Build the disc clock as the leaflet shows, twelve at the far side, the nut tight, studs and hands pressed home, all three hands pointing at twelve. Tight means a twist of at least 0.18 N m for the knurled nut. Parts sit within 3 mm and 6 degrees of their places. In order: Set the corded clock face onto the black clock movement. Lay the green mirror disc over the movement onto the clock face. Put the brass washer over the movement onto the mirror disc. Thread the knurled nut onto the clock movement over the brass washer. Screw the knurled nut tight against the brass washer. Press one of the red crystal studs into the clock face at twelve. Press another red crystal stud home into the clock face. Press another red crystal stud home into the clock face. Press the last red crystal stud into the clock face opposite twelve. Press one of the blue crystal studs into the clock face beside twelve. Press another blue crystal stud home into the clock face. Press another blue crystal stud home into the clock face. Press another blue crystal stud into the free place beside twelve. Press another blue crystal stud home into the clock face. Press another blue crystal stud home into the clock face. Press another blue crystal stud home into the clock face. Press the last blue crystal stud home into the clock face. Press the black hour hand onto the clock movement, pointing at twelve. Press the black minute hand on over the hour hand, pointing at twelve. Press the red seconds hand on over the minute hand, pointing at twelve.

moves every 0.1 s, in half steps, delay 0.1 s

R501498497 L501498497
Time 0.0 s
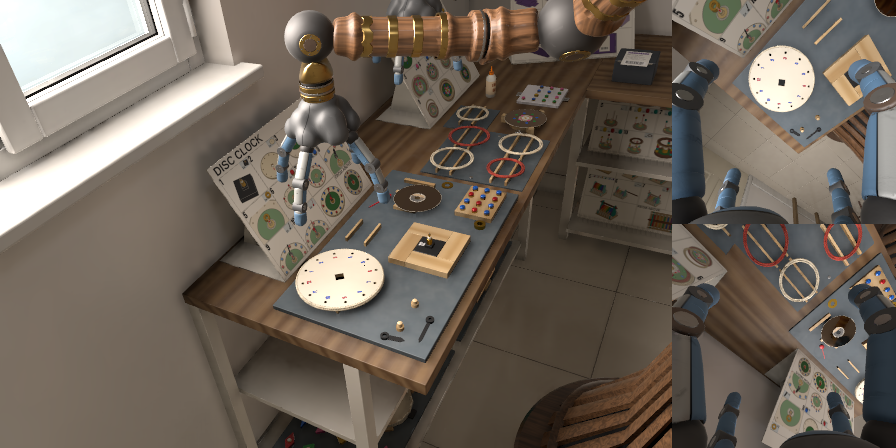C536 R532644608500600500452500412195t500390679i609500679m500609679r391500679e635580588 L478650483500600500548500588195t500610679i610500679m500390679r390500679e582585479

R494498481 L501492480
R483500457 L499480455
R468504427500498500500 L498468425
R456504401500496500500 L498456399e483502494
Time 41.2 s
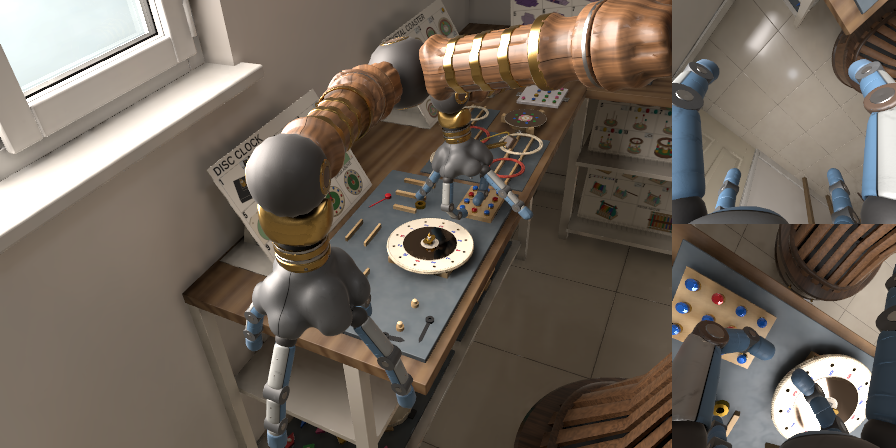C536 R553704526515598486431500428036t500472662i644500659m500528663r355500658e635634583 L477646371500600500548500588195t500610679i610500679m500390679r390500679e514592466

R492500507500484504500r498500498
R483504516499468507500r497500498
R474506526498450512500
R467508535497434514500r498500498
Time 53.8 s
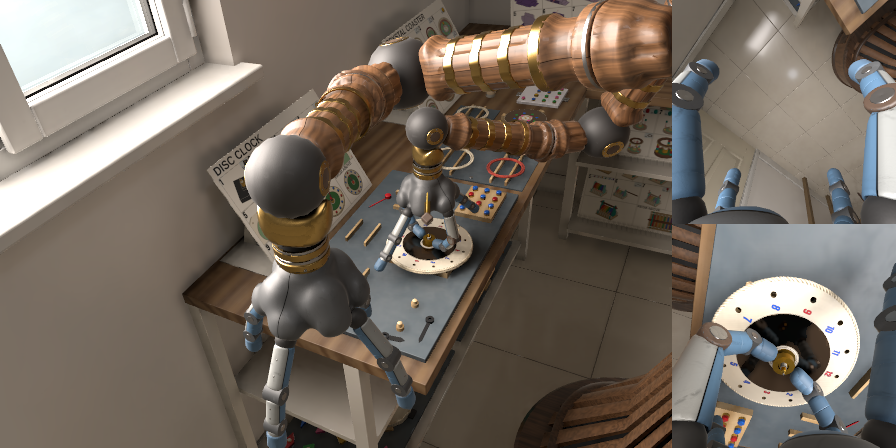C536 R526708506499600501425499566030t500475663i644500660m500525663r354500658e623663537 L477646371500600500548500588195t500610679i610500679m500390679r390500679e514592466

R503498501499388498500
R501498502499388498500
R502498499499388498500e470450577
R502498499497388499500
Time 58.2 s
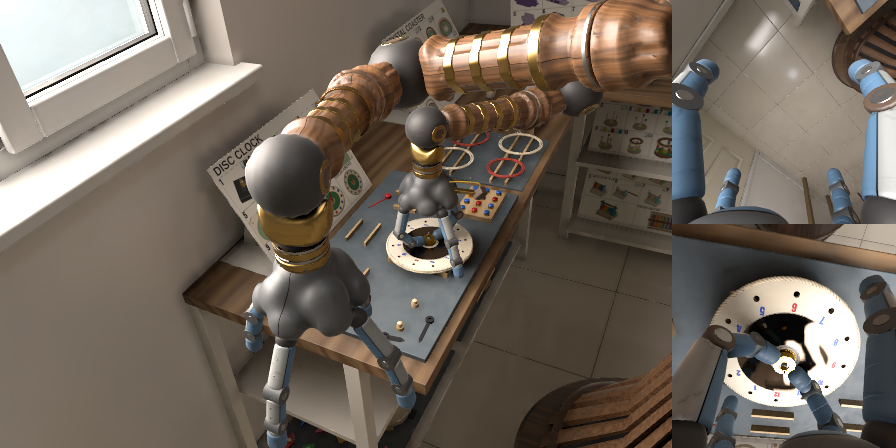C536 R526708506500600500404500471021t500480662i621500676m500521662r384500677e618653554 L477646371500600500548500588195t500610679i610500679m500390679r390500679e514592466

R500500500501606502500e516536433
R502498499502608499500
R502498499502608499500e507526441
R502498499501606502500
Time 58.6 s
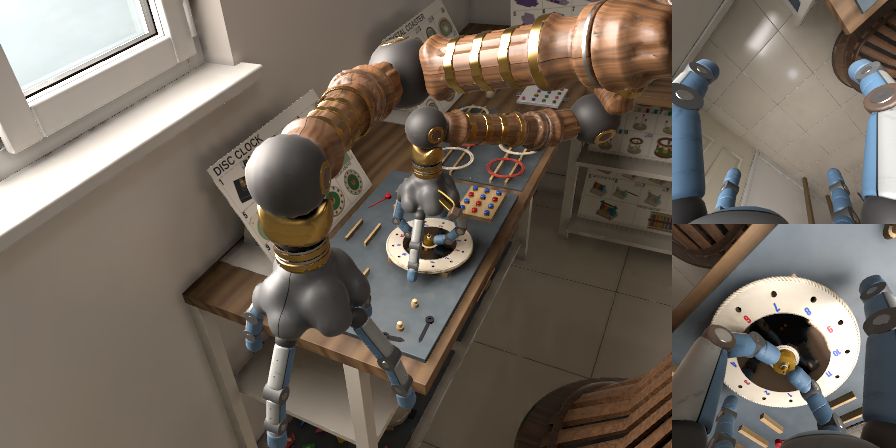C536 R526708506500600500413501550021t500480662i621500676m500520662r384500677e622662538 L477646371500600500548500588195t500610679i610500679m500390679r390500679e514592466

R502498499501606502500
R502498499501606502500e502512458
R503498501503606501500
R503498501502604499500
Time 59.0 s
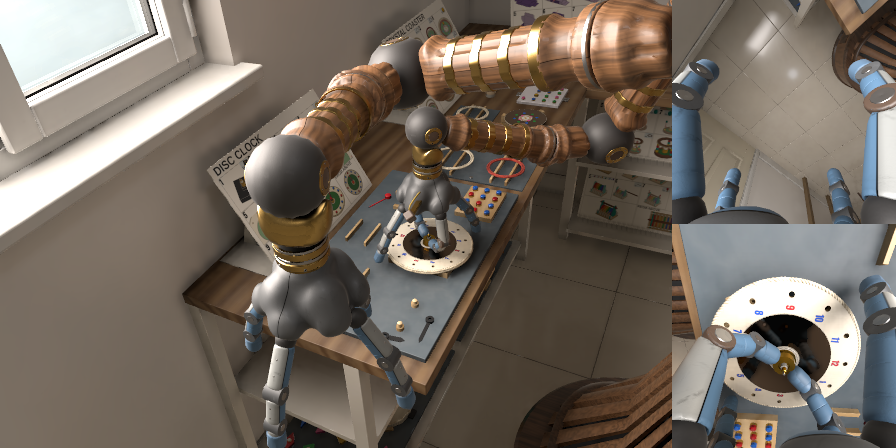C536 R526708506500600500487500599021t500480662i621500676m500520662r384500677e625667524 L477646371500600500548500588195t500610679i610500679m500390679r390500679e514592466

R502498499500602500500
R502498499501602502500e499502481
R502498499501598502500t500504498m499494497
R502498499500564500500t500501499m500498499
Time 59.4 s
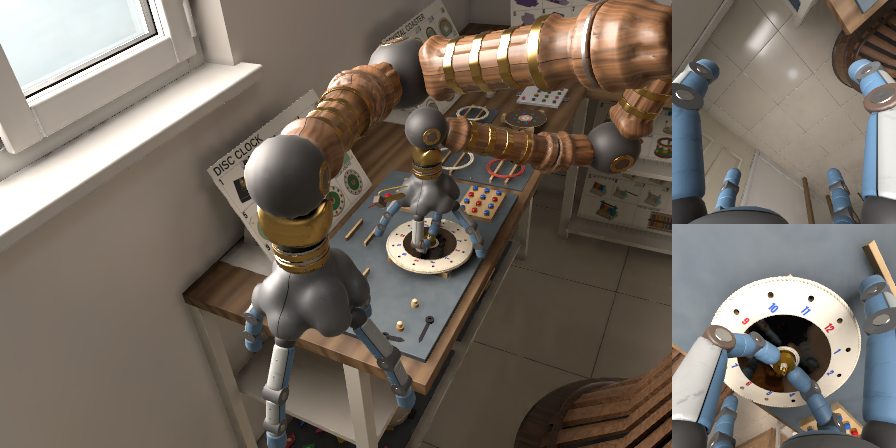C536 R526708506500600500553500585021t500480662i621500676m500520662r384500677e625668520 L477646371500600500548500588195t500610679i610500679m500390679r390500679e514592466

R502498499500524500500t500499500m500500499
Rt500498500m500501500
Rt500498500m500502500
Rt500498500m500502500
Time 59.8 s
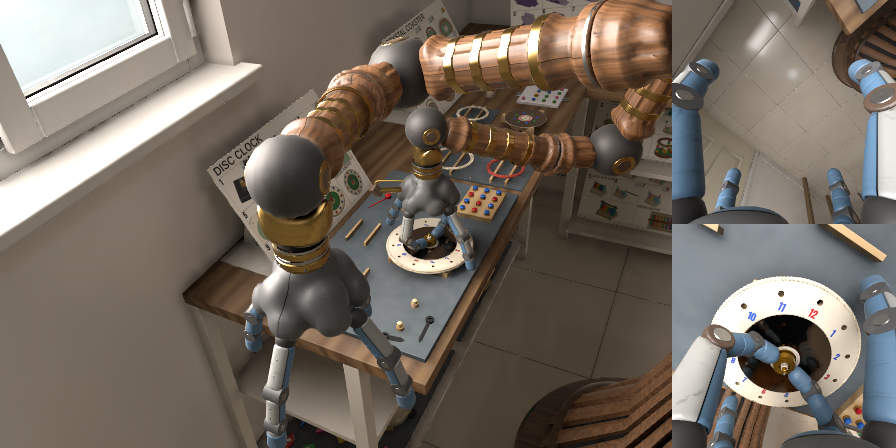C536 R526708506500600500575500566024t500478663i621500676m500522663r384500677e625668518 L477646371500600500548500588195t500610679i610500679m500390679r390500679e514592466

Rt500498500m500502500
R503500501500496500500m500502499
R503500501500462500500t500498500i506500497r493500497
R503498501500422500500i514500491m500501500r484500491
R501498502501404502500i514500491r483500490e494494528
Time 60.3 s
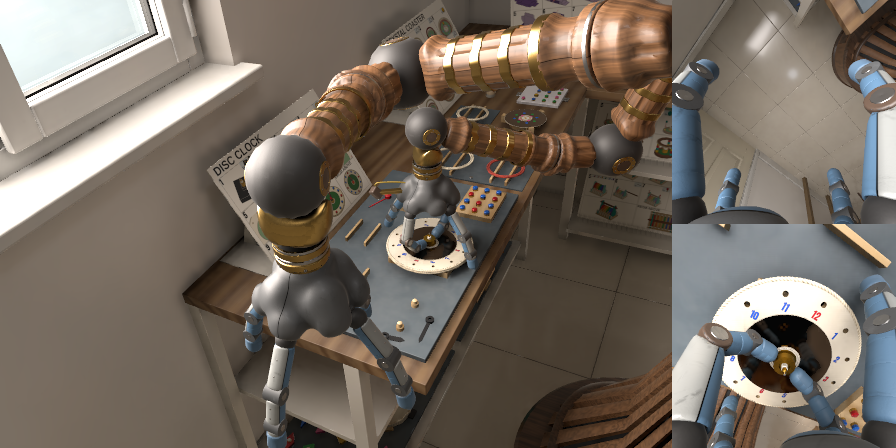C536 R526708506500600500567500574029t500476663i622500675m500525662r383500676e625668518 L477646371500600500548500588195t500610679i610500679m500390679r390500679e514592466

R503498501500400500500i512500492r484500490
R503498501500398500500i512500490r488500491
R502498499500396500500i510500492r490500492e492488540
R502500499500396500500r492500494
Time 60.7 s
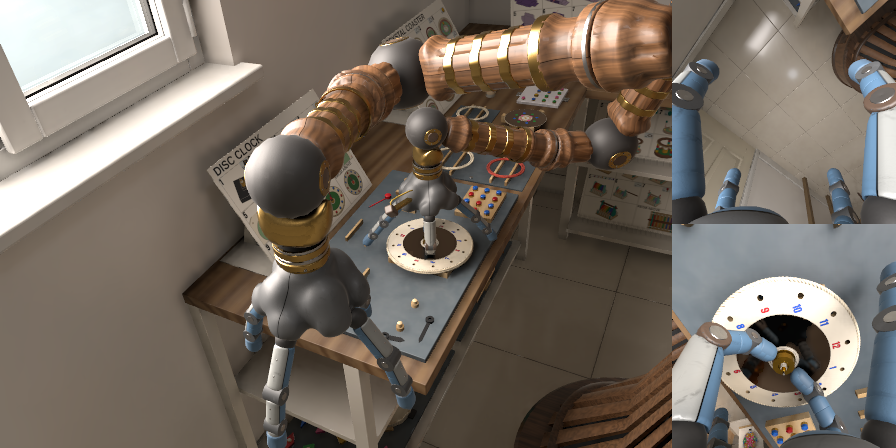C536 R526708506500600500498499600031t500475663i638500664m500525663r363500664e625667524 L477646371500600500548500588195t500610679i610500679m500390679r390500679e514592466

R503500501499394498500i504500497r495500497e489482554
R503498501499392498500i501500499r497500498
R503498501500390500500e484472567
R502498499498388501500
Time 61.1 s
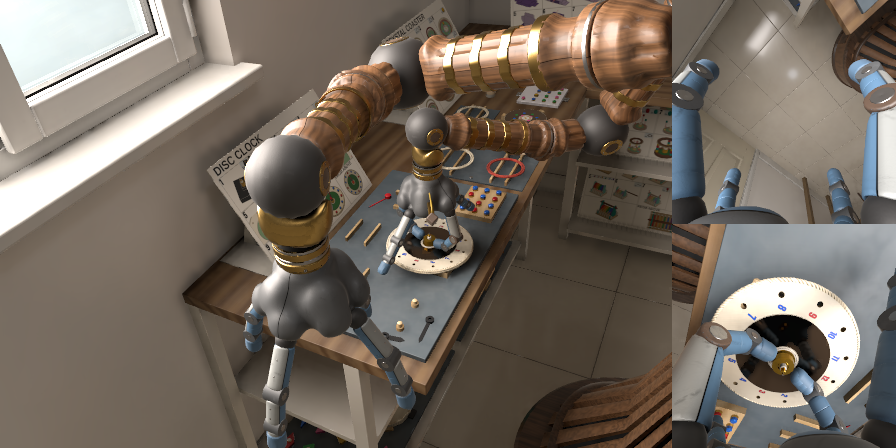C536 R526708506500600501426499567031t500475663i645500659m500525663r354500658e623663534 L477646371500600500548500588195t500610679i610500679m500390679r390500679e514592466

R503498501499388498500i502500498e477460576
R503498501499388498500
R503498501499388498500
R501498502498388501500i503500497e469442573
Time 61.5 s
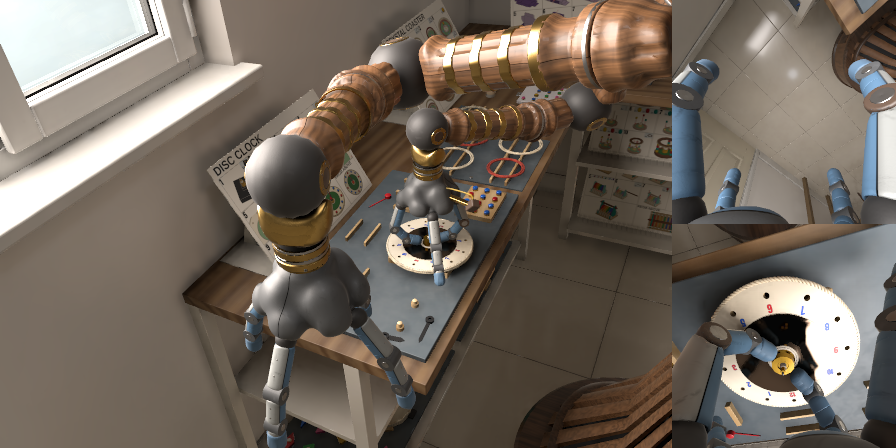C536 R526708506500600501401500487031t500475663i644500660m500525663r354500657e619655550 L477646371500600500548500588195t500610679i610500679m500390679r390500679e514592466

R502498499498388501500
R503496501499388498500
R502496499499386498500
R500498500500388500500
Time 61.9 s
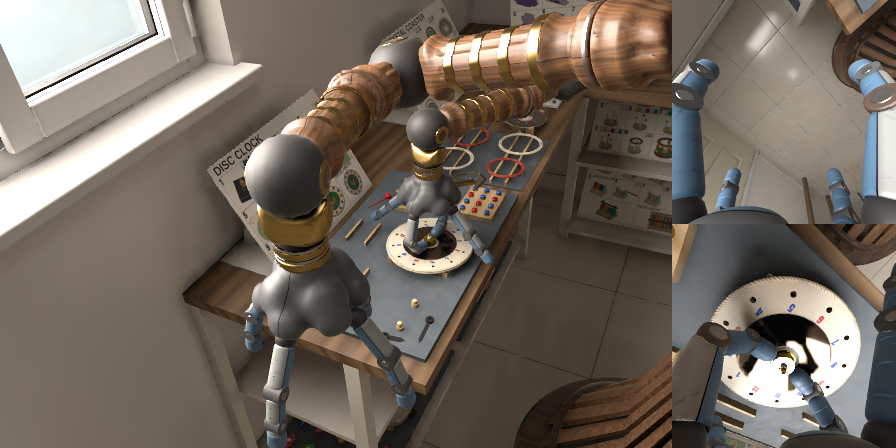C536 R526708506500600501446501416031t500475663i644500660m500525663r354500657e612643565 L477646371500600500548500588195t500610679i610500679m500390679r390500679e514592466

R502498499498390501500
R502498499497392499500e460432540
R502498499499392498500
R500498500500392500500
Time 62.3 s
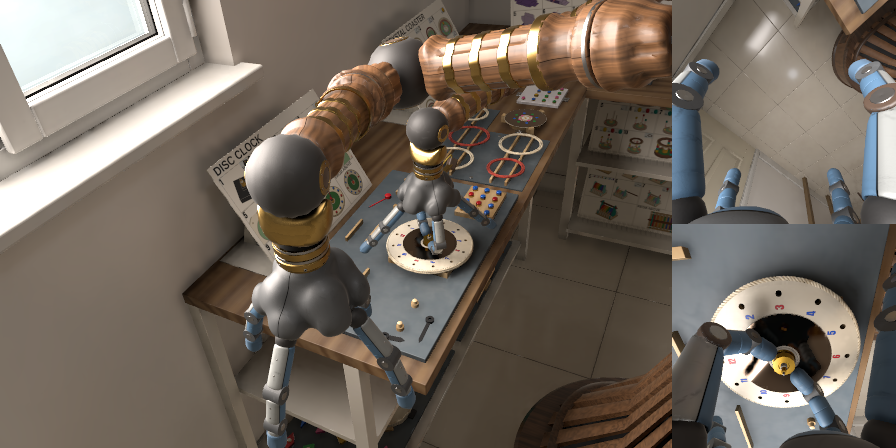C536 R526708506500600500527500404031t500475663i643500660m500525663r354500657e604628575 L477646371500600500548500588195t500610679i610500679m500390679r390500679e514592466

R502498499500394500500
R502496499500398500500
R502496499498398501500
R503498501497398499500
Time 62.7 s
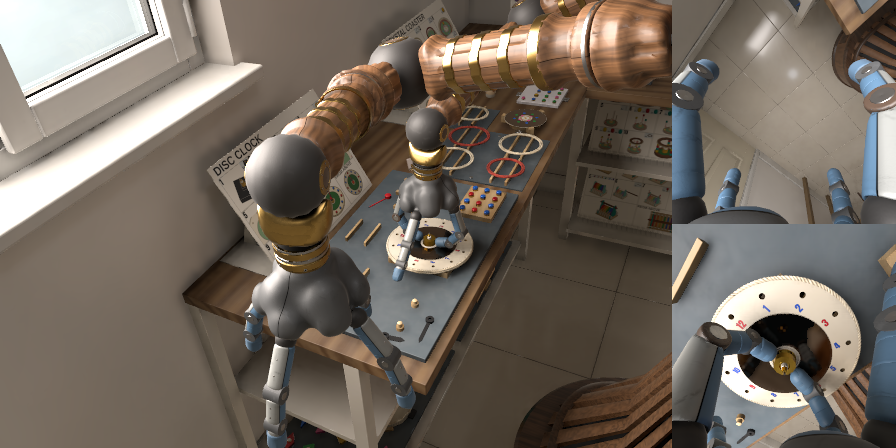C536 R526708506500600501589501454031t500475663i643500660m500525663r354500657e595615580 L477646371500600500548500588195t500610679i610500679m500390679r390500679e514592466

R503498501500398500500t500505500i503500498m500495500
R500498500500398500500
R502498499500414500500t500505500m500495500
R502498499500454500500t500500499m500499500
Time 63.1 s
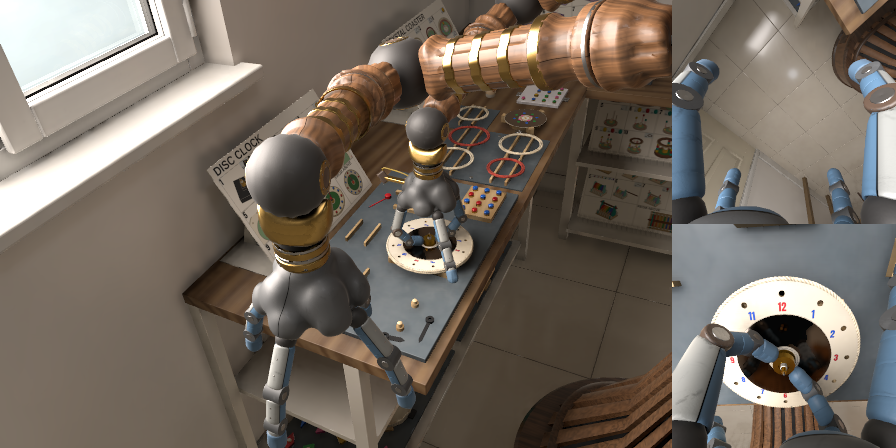C536 R526708506500600500593500538024t500479663i645500658m499522663r354500657e587601582 L477646371500600500548500588195t500610679i610500679m500390679r390500679e514592466

Rt500501498i498500502m501496497r502500501
Rt500504497i493500506m501494495r506500505
Ri492500506r507500506
R500498500500516500500t500503499i492500506m501496498r508500506
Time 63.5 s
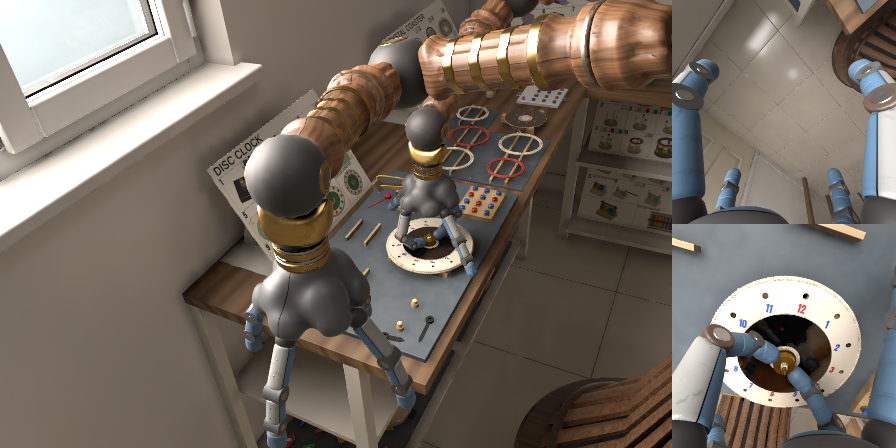C536 R526708506500600500587500549023t500479662i643500660m499521662r357500660e587600582 L477646371500600500548500588195t500610679i610500679m500390679r390500679e514592466

R502498499500556500500t500501500i492500506m501497499r508500506e513524499
R503498501500588500500t500502499i492500505m500496498r508500506
R503498501500600500500i492500505m499495497r508500505
R502498499500602500500t500503498i492500505r508500505
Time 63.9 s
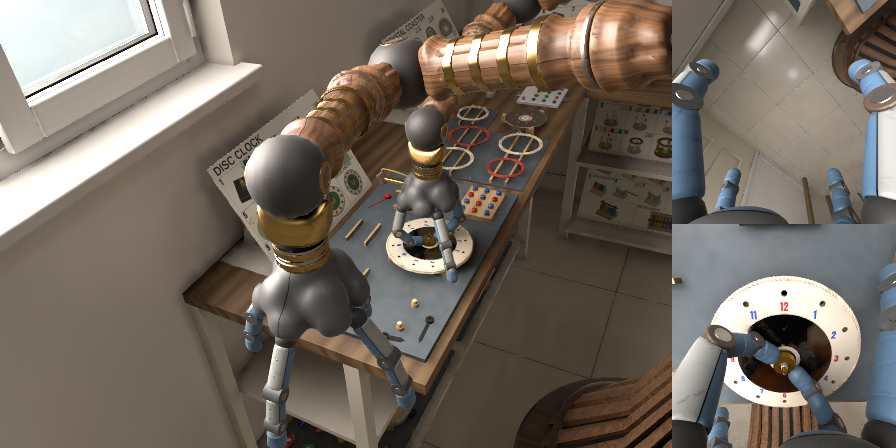C536 R526708506500600500599500513022t500480663i633500667m501521662r366500667e590605582 L477646371500600500548500588195t500610679i610500679m500390679r390500679e514592466

R502498499501602502500t500504497i492500505m498494496r508500505
R502500499501602502500i492500505m498493496r508500505
R502500499500604500500i491500504r508500504
R502498499500606500500t500504498i493500503m499493496r505500502
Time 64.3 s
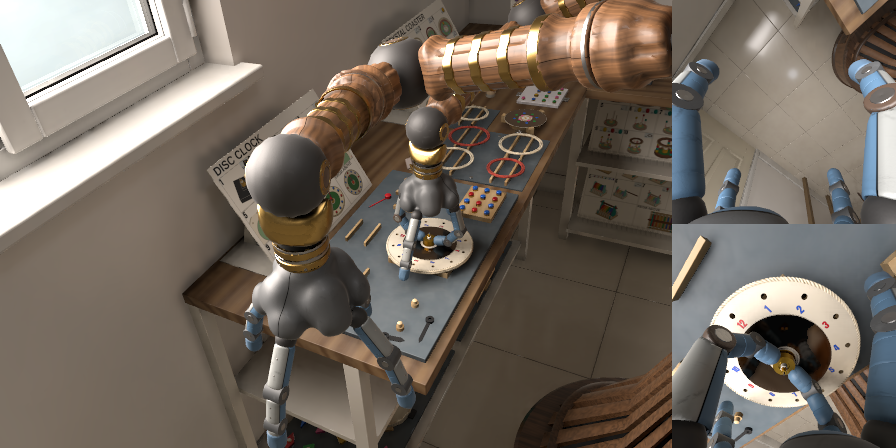C536 R526708506500600500580500440021t500480662i623500673m501520662r376500673e598618580 L477646371500600500548500588195t500610679i610500679m500390679r390500679e514592466

R502498499500608500500i495500502r504500501e529556471
R501498497502608499500r504500502
R499498498502606499500t500505497m498492495
R502500499500606500500
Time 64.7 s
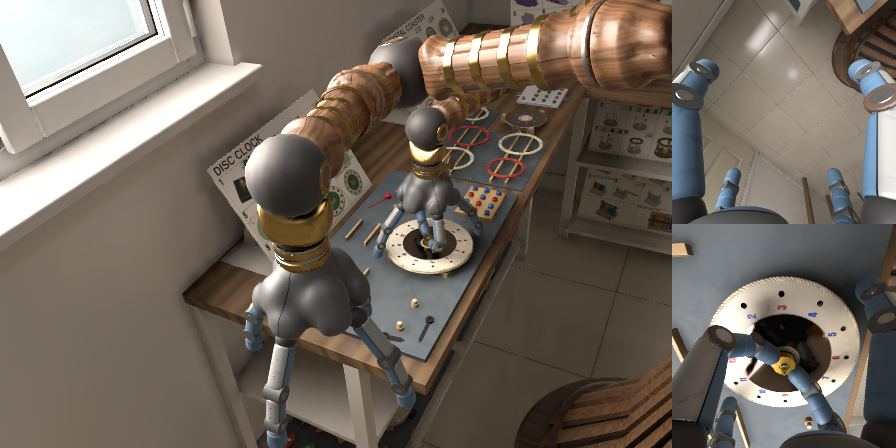C536 R526708506500600500510500401020t500480663i616500676m501520662r382500676e605631574 L477646371500600500548500588195t500610679i610500679m500390679r390500679e514592466

R502500499501608502500
R502498499503608501500
R502498499500606500500e525554445
R500500500500606500500
